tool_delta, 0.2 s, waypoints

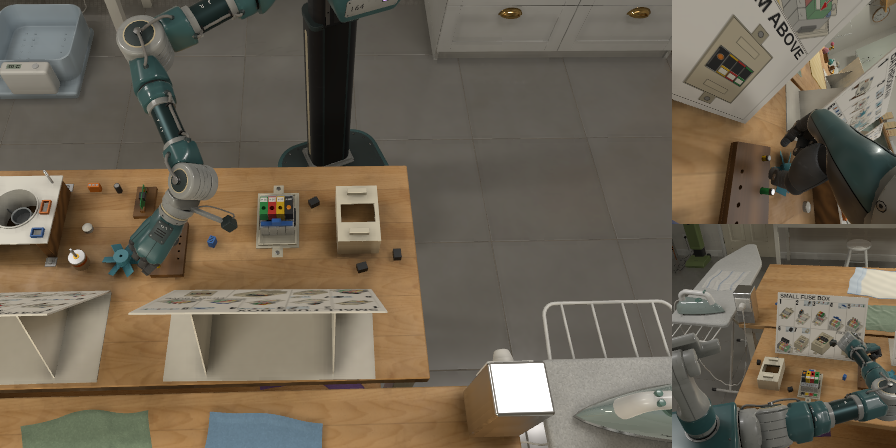R -354 1119 539, -38 92 11, -43 -7 -90, 21, tips 15 22 124, 15 72 126, 6 43 74, -10 40 66, -21 39 60. Base. Camera 1172, 2 87 49, 100 -2 0

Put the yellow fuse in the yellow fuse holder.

R501499503500500500499t500503500i500497500m500500500r500500499l500500500 B500500500
